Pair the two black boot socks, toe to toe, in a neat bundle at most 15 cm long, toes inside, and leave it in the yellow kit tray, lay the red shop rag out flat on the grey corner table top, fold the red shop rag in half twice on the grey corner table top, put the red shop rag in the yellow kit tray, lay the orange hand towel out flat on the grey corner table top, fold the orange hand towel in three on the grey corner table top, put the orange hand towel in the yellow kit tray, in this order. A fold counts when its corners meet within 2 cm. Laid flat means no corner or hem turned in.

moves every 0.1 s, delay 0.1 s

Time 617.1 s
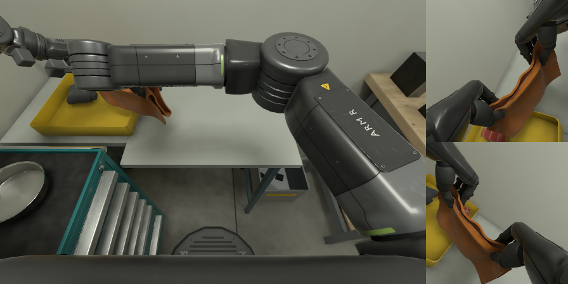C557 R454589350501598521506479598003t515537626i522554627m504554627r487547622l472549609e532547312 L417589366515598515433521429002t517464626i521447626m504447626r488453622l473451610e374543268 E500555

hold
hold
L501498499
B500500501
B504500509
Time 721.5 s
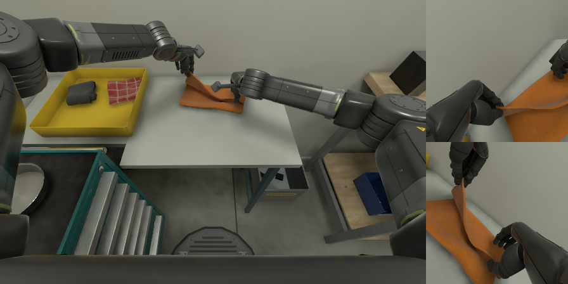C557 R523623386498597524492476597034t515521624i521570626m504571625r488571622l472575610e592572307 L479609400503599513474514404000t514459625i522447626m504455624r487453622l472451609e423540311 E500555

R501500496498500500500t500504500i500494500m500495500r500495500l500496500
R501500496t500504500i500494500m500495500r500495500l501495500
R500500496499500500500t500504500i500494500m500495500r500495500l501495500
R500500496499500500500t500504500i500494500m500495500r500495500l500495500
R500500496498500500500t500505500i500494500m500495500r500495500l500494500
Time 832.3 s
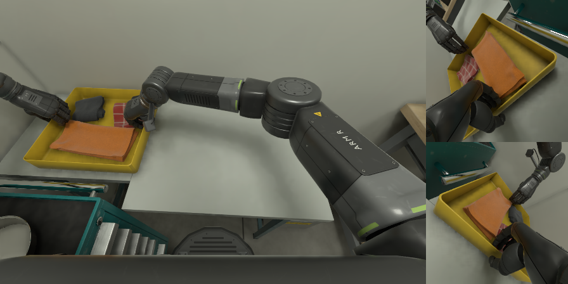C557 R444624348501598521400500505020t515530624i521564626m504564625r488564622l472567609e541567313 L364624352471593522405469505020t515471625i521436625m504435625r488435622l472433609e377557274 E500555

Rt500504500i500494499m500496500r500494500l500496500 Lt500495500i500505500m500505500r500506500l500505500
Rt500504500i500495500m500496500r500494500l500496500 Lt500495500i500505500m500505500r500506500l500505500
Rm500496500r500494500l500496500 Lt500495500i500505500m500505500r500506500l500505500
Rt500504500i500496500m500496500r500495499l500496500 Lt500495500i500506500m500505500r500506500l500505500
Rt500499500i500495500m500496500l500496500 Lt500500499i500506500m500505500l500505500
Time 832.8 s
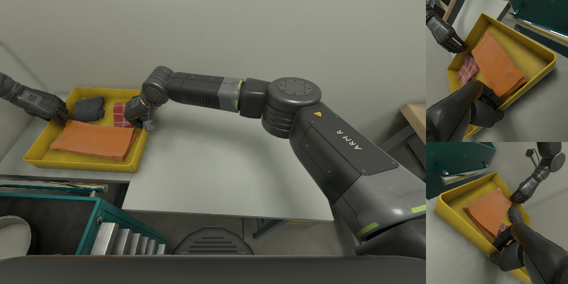C557 R444624348501598521400500505006t515536624i521555625m504558625r488554622l472560609e541567313 L363624352471593522405469505004t515462625i521444626m504443625r488445622l472441609e377557274 E500555

Rt500499500m500495500l500495500 Lt500498499i500502499m500502500l500505500
Rm500495500r500499500l500495500 Lt501486495i499506497m500501499r500503499l500505500
Rt501508498i500496498m500500499l500494500 Lt502475491i499511495m500503498
Rt502518494i499491496m500499498r500498499 Lt503469486i499515493m500506496r500504498
Rt503527489i499487494m500496497r501496498 Li499516493r501505498
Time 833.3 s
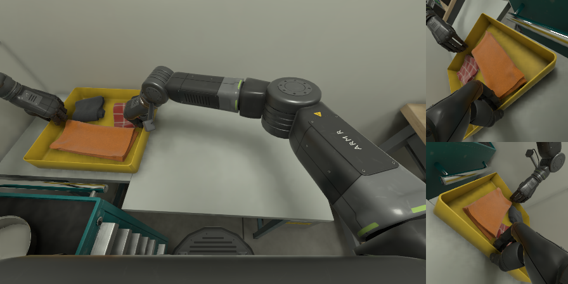C557 R444624348501598521400500505001t515536624i521551626m504552625r487552622l472553609e541567313 L363624352471593522405469505000t515460624i521446626m504446625r487449622l472449609e377557274 E500555

Rt503528488i499485493
Ri499484493m500495498
hold
hold
hold
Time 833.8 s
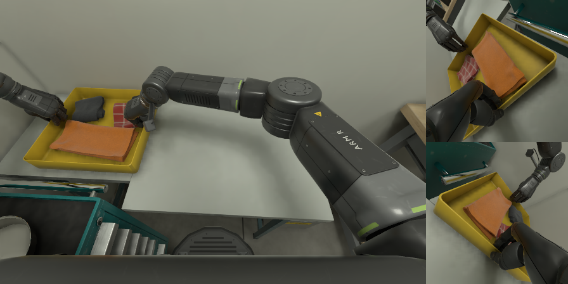C557 R444624348501598521400500505000t515539624i518551625m504552624r488552622l472550609e541567313 L363624352471593522405469505000t516460624i523447626m504447624r488449622l472449609e377557274 E500555

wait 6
R501497499
R501496498 L501496499
R501494498 L501494498
R501492498 L501492498
R501491498i502483492m501495497 L502491497i496516492m501504498r501505497
R501491497 L502491498
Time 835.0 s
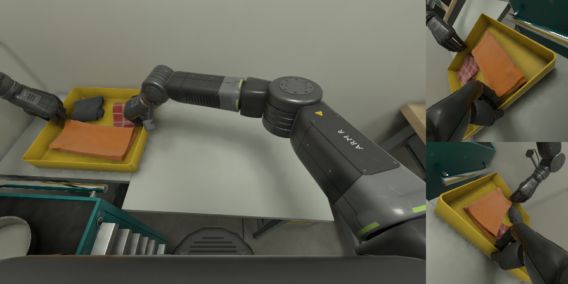C557 R444623348501598521400500504000t514539624i517551625m504552624r488552622l472550609e541567313 L363623352471593522405469505000t516460624i523446626m504447624r488449622l472449609e377557274 E500555

R501492497t503526488i501484493 L502491498
R501494498i498487494r500497499 Li503514494
R501496499 L501495498
hold
hold
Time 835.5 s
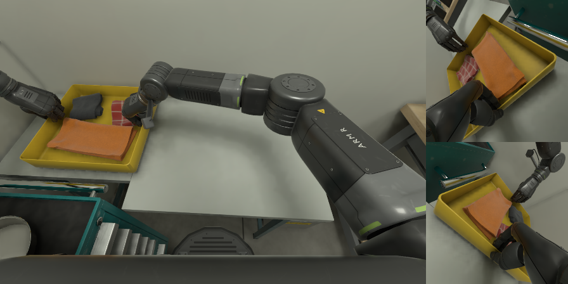C557 R444621348501598521400500505000t516539624i522551626m504552624r487552622l472550609e542565313 L364621352471593522405469505000t515460624i518447625m504447624r488449621l472449609e376556273 E500555

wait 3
L502498499
L503497500
Lt502471486r500504498
hold
hold
R503498498 L505498498
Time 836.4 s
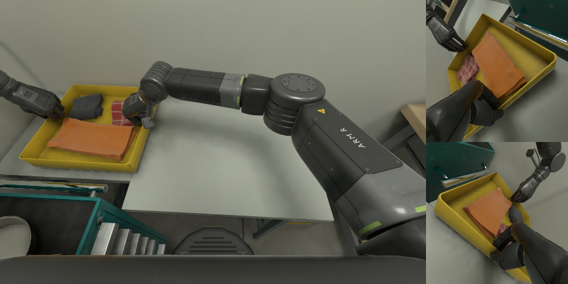C557 R444621348501598521400500505000t516539624i523551625m504552624r487551622l472550609e542565313 L364620352471593522405469505000t515460624i518447625m504447624r487449622l472449609e376556273 E500555

R507499497t501526488i497486494r501496498 L509499497
R513500497 L514500497
R517501496 L519501496t501471487r501505498
R521501497e518499503 L523501496
R523501497e519498503 L524501495500499500500
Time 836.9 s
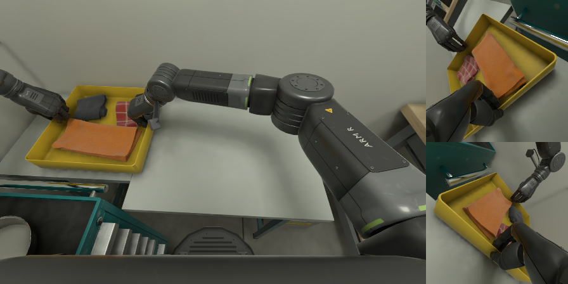C557 R449622347501598521400500505000t516539624i523551626m504552624r488551621l472550609e546566314 L368622351471593522405469505000t515460625i518447625m504447624r487449622l472449609e375556272 E500555

R526500497500499500500e522498503 L527500495
R528499497e525499502 L529499494500498500500
R530498498500499500500e527500501 L531498494
R531497498500499500500e527499500 L532497494501498500500
R531497498500498500500e527499499 L532498494501498500500
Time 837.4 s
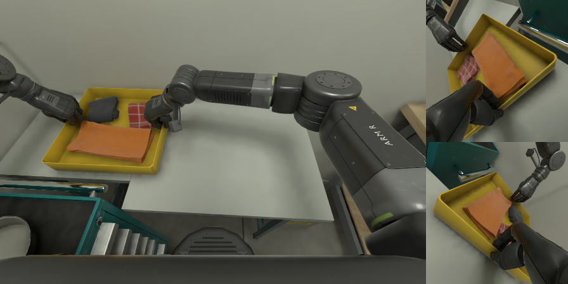C557 R461622347501598521400500503000t516539624i523551626m504552624r488551621l472550609e558565315 L381622349471593522405469503000t515460625i518447625m504447624r487449622l472449609e373556268 E500555

R531498498e528499498 L532498494
R531498498500498500500e526500498 L532498493500498500500
R530498498499498500500i497485493e525499497 L532497493500498501500
R530497499500497500500 L531497493500497501500t500471486m500504499
R530497499 L531497493500497500500
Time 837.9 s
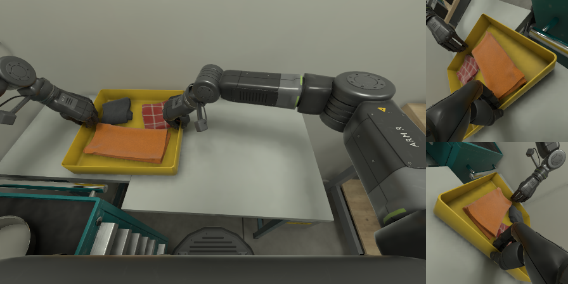C557 R475622346500598521400500500000t516539624i521551626m504552624r488551621l472550609e572565315 L395622346470593521405469500000t515460625i518447625m504447624r487449622l472449609e372555266 E500555

R530498499500498500500 L531498493500497500500
R529498499499498500500 L530498492500497500500
R523497499500498500500 L525497494
R516497499500498500500 L517497495e501496503
R509498498 L510498497
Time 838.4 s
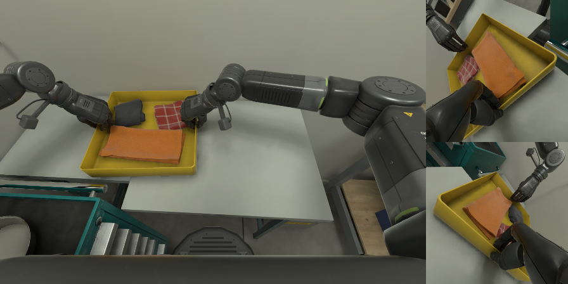C557 R488622347499598521400500496000t515539624i520551625m504552624r488551621l472550609e584565311 L408622344469593520405469497000t515460625i518447625m504447625r487449622l472449609e372555267 E500555

R503498498
hold
hold
hold
R504497499 L505497498500499500500
R508497499500499501500 L509497497500498500500
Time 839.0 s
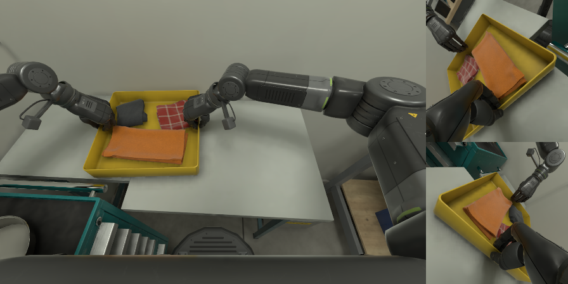C557 R489622347500598521400501496000t515539624i520551625m504552624r488551621l472550609e585565311 L409622343469593519405469497000t515460625i518447625m504447625r487449622l472449609e372554267 E500555

R514498499500498501500 L515497495
R518498499500497500500 L520498493501497501500
R521498500500497500500 L523498492501497501500
R522497501500497500500e514498494 L524498491500496501500
R521498500500497501500e514498494 L523498492500496500500
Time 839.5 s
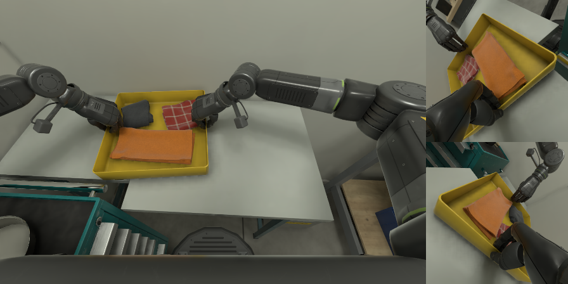C557 R497622347499598521400500492000t515539624i520551625m504552624r488551621l472550609e590566309 L416622341468593519405469493000t515460625i518447625m504447625r487449622l472449609e372554267 E500555

R519498500500496500500 L522498491500496500500
R516498500500496500500 L519499490500496500500t499471486i502515494m500504498r501506497
R513497501500495500500 L516498488500495500500
R510498501500495501500 L514498487500495501500i500514494
R509498501500495501500 L512498487500494501500i498510496
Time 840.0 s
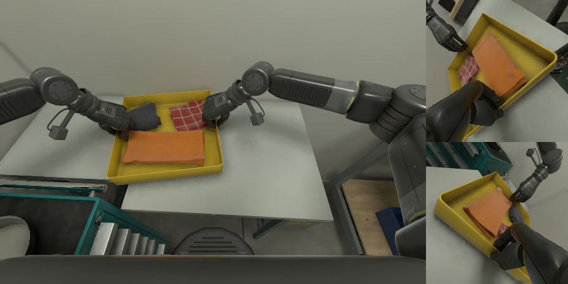C557 R504622348497598520401500485000t515539624i520551625m504552624r488551621l472550609e596566306 L425622337468593516406470486000t515460625i523447625m504447625r487450621l472449609e373554268 E500555

R508498501500495500500 L512499487500494501500
R507498501500494500500 L511499487500494500500i499512495r501505498
R504499501500495500500 L509499487500495500500
R502499500500495500500 L507499488500495500500
R501499500500495500500 L505500488500495501500
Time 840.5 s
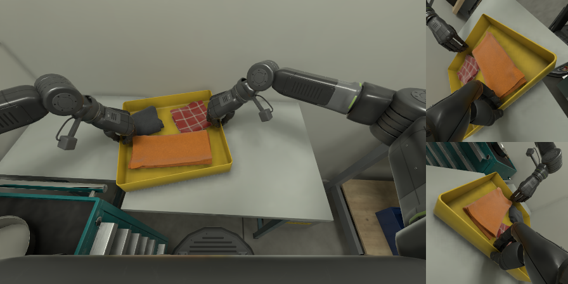C557 R507623349496598520403500477000t515539624i520551625m504552624r488551621l472550609e597567306 L429622331466593513407470478000t515460625i522447625m504447625r487449622l472449609e372554266 E500555

R501499500500495501500 L505500489500496501500
R501500500 L504500491500496501500
R500500499500498500500 L503501494
R500501499 L502501496
R500500499500499500500 L501501498
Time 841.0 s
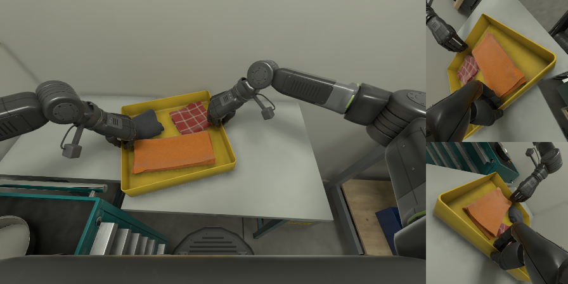C557 R508624350494598520404500472000t515539624i520551625m504552624r488551621l472550609e596569306 L431623327465593511409469473000t514460625i522447625m504447625r487449622l472449609e371555264 E500555

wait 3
R500499498t500520491i499489495m500497498r500497499 Lt499478490i499509496m500503498r501505498
Rt500507498i500496499m500499500r500499500 Lt500492498i500503499m500501500r500502499
Rt500499500i500501500m500501500r500501500l500501500 Lt500501500i500499500m500499500r500499500l500499500
Ri501501500l500502500 Lt500501500r500498500l500498500
Rt500499500i500502500m500502500r500502500l500503500 Lt500501499i500498500m500498500r500497500l500497500
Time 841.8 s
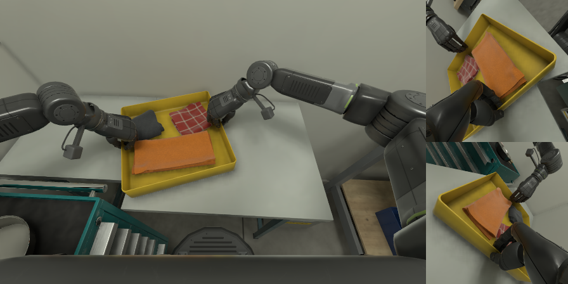C557 R508624350494598520404500471001t515536625i520552626m504552624r488552622l472551609e595569306 L431624327465593511409469473001t515462625i522446626m504446625r487449622l472449609e371555265 E500555

Rt500499500i500503500m500503500r500503500l500503500 Lt500501499i500497500m500497500r500497500l500497500
Rt500495499i500508500m500507500r500508500l500506500 Lt500505499i500494500m500494500r500493500l500495500
Rt500490499i500514501m500511501r501507499l500513500 Lt500510500i500489500m500489500r500487500l499488500
Rt500492500i500510500r500508500 Lt500508500i500492500m500492500r501489500l500491500
Rt500497500r500507500 Ll501492500
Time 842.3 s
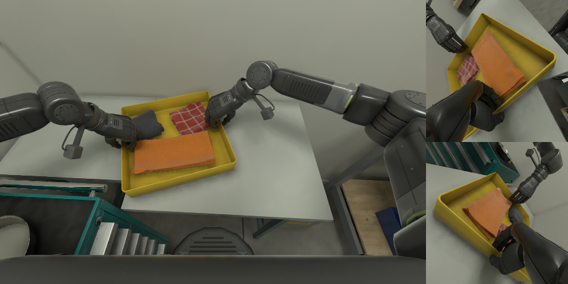C557 R508624350494598520404500471018t515529624i520563626m504562624r488560621l472561609e595569306 L431624327465593511409469473017t515469624i522437625m504437625r487438622l472439609e371555265 E500555

Rl501504500 L501499499l501495500
Li499500500
hold
Ri501500500l500501500
hold
R501499499
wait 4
R501497499 L501496499
R501493499 L501493499
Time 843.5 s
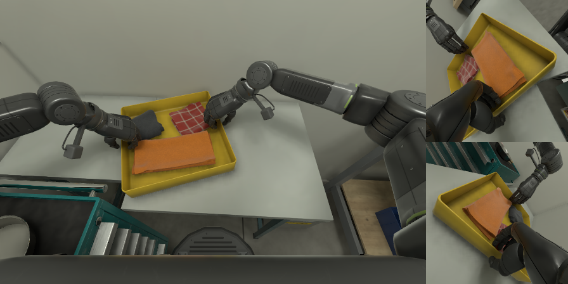C557 R508624350494598519404500471022t515528624i521565626m504565625r488566621l473568609e595569306 L431624327465593511409469473022t515472624i521434625m504435625r488434622l472433609e371555265 E500555

R501488499 L501488499
R501484499 L501485498
R501482499 L501481499
R501480499e501488502 L501480499
R501480499 L501480499
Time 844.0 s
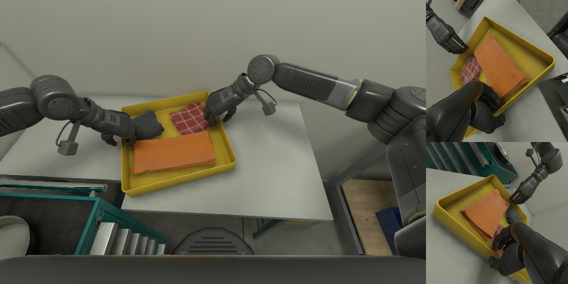C557 R508619350494598520404500471022t515528624i521565626m504565625r488566621l473568609e596567306 L431619327465593511409469473022t515472624i521434625m504435625r488434622l472433609e371554264 E500555

R501480499 L501480499
R501481499 L501481499
R501482499 L501482499e499491499
R501486499 L501486499e500492500
R501489499 L501489499e500495500
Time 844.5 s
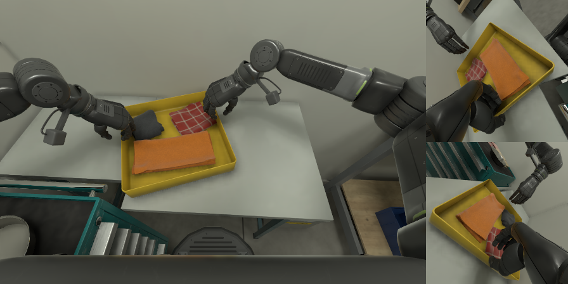C557 R508610350494598520404500471022t515528624i521565626m504565625r488566621l473568609e596562307 L431610327465593511409469473022t515472624i521434625m504435625r488434622l472433609e371551263 E500555

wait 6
L501499499
hold
hold
R502498498500502501500 L502499501501499498500t500506500i500494500m500494500r500494500l500494500
R505496498500505502500 L504499504501498495500t500509500i500491500m500491500r500491500l500491500
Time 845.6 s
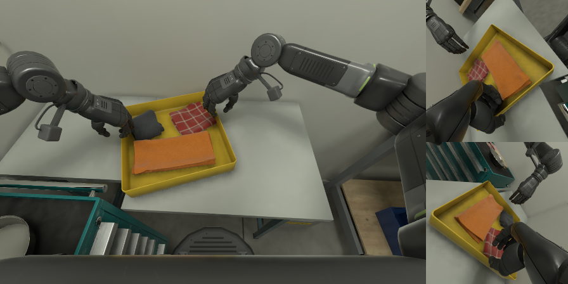C557 R508608350494598520404500471022t515528624i521565626m504565625r488566621l473568609e596561307 L431608327465593511409469473022t515472624i521434625m504435625r488434622l472433609e371550263 E500555

R508494497499511503500 L507499508502497492500l500492500
R511493497498515503500 L510499512502496489500
R513492497497518504500 L511500515503496486500
R514492497497519505500 L512500516503495485500
R514492497498519505500e521492486 L511501516504495485500
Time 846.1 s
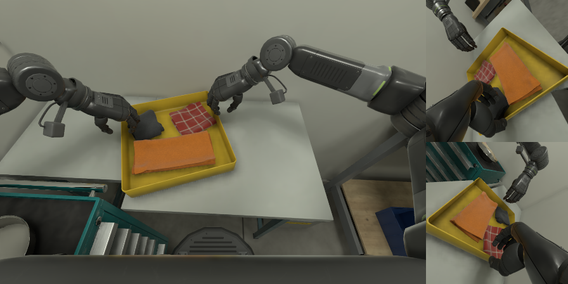C557 R511606349493598518401495489022t515528624i521565626m504565625r488566621l473568609e602560304 L434608332478597512407483468040t515481624i521426625m504426625r488425622l472424609e370551263 E500555

R514492496498519505500 L512500516504495485500
R514491496498519505500 L512500516503495485500
R514492496497519505500 L512501516503495485500
R514491497497519505500 L512501516503495485500
R514491497497520505500 L512501516504496485500
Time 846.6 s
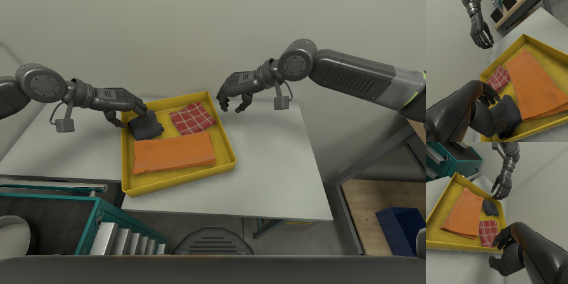C557 R517602348491598517403487521022t515528624i521565626m504565625r488566621l473568609e612557297 L440609340501599516409507460040t515481624i521426625m504426625r488425622l472424609e371554264 E500555

R514491496498520505500 L512501516504496485500
R514492496498520505500 L512501516504495485500
R514492496497519505500 L512502516503495485500
R514491497497519505500e511495488 L512502516503495485500
R513492497497519505500 L512502515503495485500
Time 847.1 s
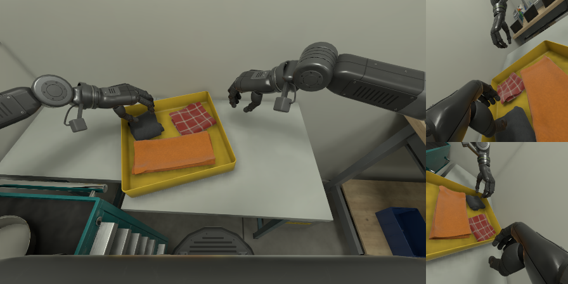C557 R523599347488598516416481551022t515528624i521565626m504565625r488566621l473568609e619556291 L447610349523595523417531454040t515481624i521425625m504426625r488425622l472423609e372559266 E500555

R513492497498518504500 L510501515503495486500
R510494497498514503500 L508501511502496489500
R507495498499509502500 L506500508502498493500
R503498498499504501500
L501499501501499499500
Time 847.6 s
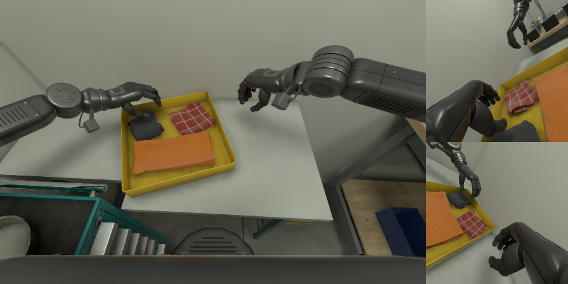C557 R528596346486598516433479571022t515528624i521565626m504565625r488566621l473568609e622555287 L451611355540587528428549450040t515481624i521425625m504426625r488425622l472424609e373566268 E500555

R501499499
hold
hold
L504501500499502501500t500505500i500495500m500494500r500495500l500494500
L509503501499503502500t500511500i500489500m500489500r500489500l500490500
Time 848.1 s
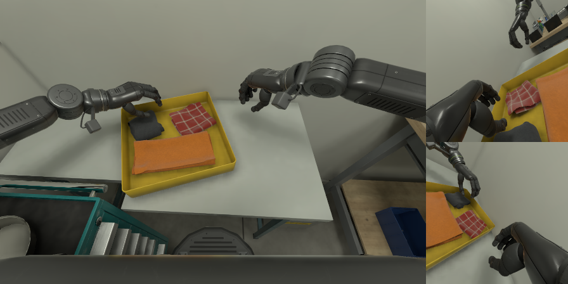C557 R529596346486598515434479572022t515528624i521565626m504565625r488566621l473568609e622555286 L452611356540587528429549450042t515482624i521425625m504425625r488424622l472422609e374566268 E500555

L515506504498506505500t500514500i500486500m500486500r500486500l501489500
L520510506496507507500e513495526
L524511508495509509500
L525513508495509509500l500497499
L525512508496509509500
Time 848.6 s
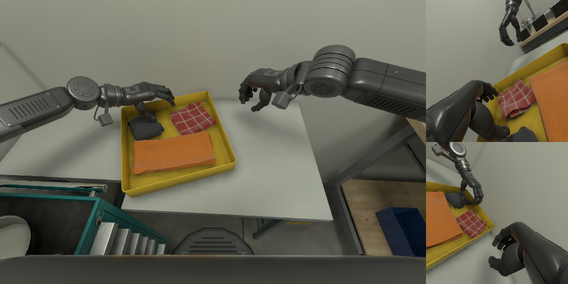C557 R529596346486598515434479572022t515528624i521565626m504565625r488566621l473568609e622555286 L460616358535592519419540456069t515495624i521411626m504411625r488410622l473411609e378565277 E500555

L523512507496509509500
L518508505497507507500
L512505503498505505500
L506502501
hold
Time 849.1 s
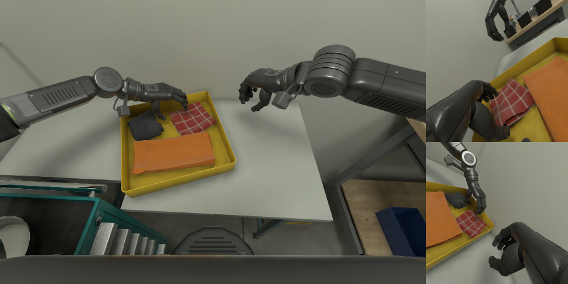C557 R529596346486598515434479572022t515528624i521565626m504565625r488566621l473568609e622555286 L468621361526596511411528464070t515496624i521411625m504411625r488410622l473408608e387565289 E500555

hold
L500499499
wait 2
L501503499
L501506499
L501511499
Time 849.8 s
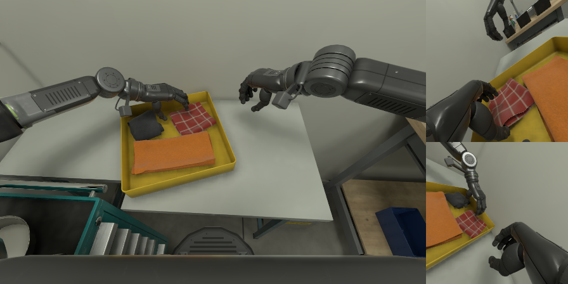C557 R529596346486598515434479572022t515528624i521565626m504565625r488566621l473568609e622555286 L468622361526596511411528464070t515496624i521411625m504411625r488410622l473408608e388565289 E500555

L501512500
L502513500
L503512500
L504508500e504502504
L505503501
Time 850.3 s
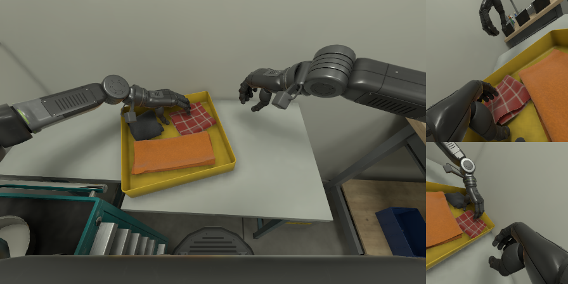C557 R529596346486598515434479572022t515528624i521565626m504565625r488566621l473568609e622555286 L469628361526596510411528464070t515496624i521411625m504411625r488410622l473408608e389569290 E500555

R500499499 L507499501
L508498501
L507498501
L506497501
L506495501
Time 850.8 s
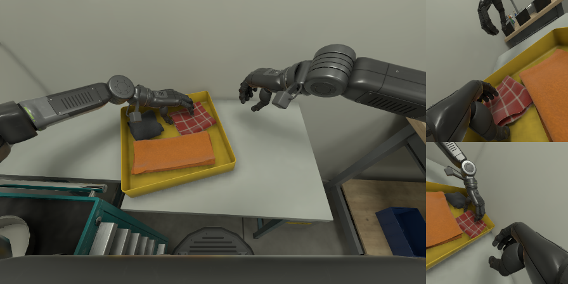C557 R529596346486598515434479572022t515528624i521565626m504565625r488566621l473568609e622555286 L472628362525596511411528464070t515496624i521411625m504411625r488410622l473408608e391568292 E500555

L506493501
L505493500
L504492500
L503492500
L502491500
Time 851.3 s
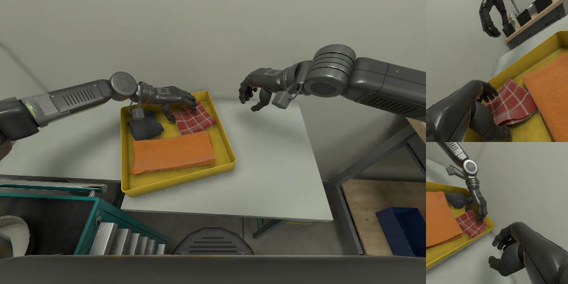C557 R529596346486598515434479572022t515528624i521565626m504565625r488566621l473568609e622555286 L475625363526596511411528464070t515496624i521411625m504411625r488410622l473408608e392567293 E500555

L502493499
L501494499
hold
hold
hold
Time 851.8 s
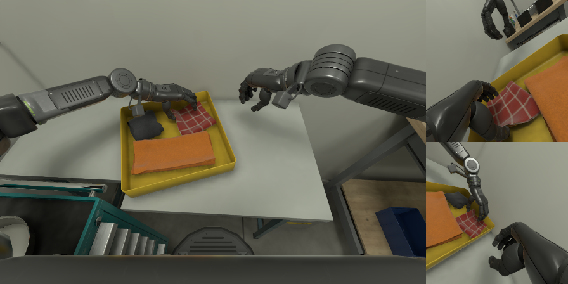C557 R529596346486598515434479572022t515528624i521565626m504565625r488566621l473568609e622555286 L475623363526596511411528464070t515496624i521411625m504411625r488410622l473408608e392566294 E500555

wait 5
L499500499
L498502500
L498504500
L498505500
L497506499
L496505499
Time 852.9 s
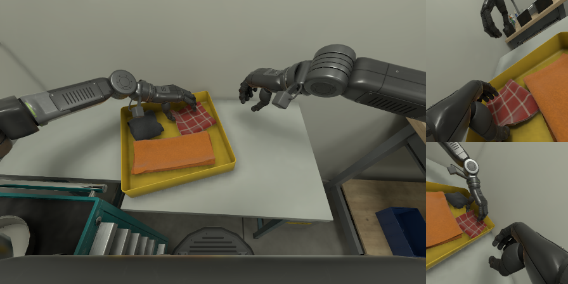C557 R529596346486598515434479572022t515528624i521565626m504565625r488566621l473568609e622555286 L474625363526596511411528464070t515496624i521411625m504411625r488410622l473408608e392567293 E500555

L496505498
L496504498
L495504498
L494503498
L492502497
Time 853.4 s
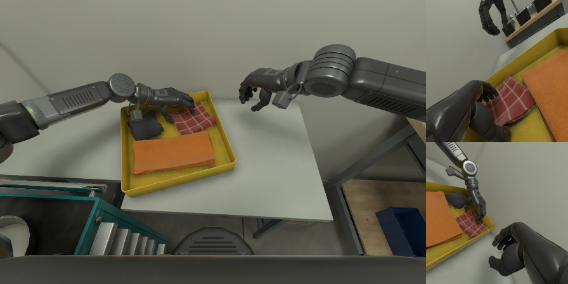C557 R529596346486598515434479572022t515528624i521565626m504565625r488566621l473568609e622555286 L472628363526596511411528464070t515496624i521411625m504411625r488410622l473408608e392568292 E500555

L491500496
L491498495
L492496495
L494491495e495492497
L495485496
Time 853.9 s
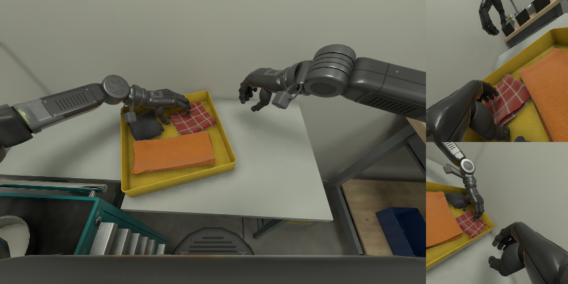C557 R529596346486598515434479572022t515528624i521565626m504565625r488566621l473568609e622555286 L468628361526596511411528464070t515496624i521411625m504411625r488410622l473408608e389569290 E500555

L494480496
L492478495
L488474493
L485471492
L484473492
